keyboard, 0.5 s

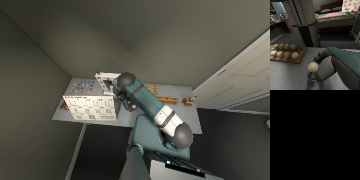R -10 863 272, 74 67 8, -13 26 -96, 30, tips 15 23 124, 21 68 125, 4 68 125. Base. Head 12 62. Camera 949, 0 88 47, 100 0 0

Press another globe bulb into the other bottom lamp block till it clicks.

> a87 f10 w53 i17 e6 j9 x15
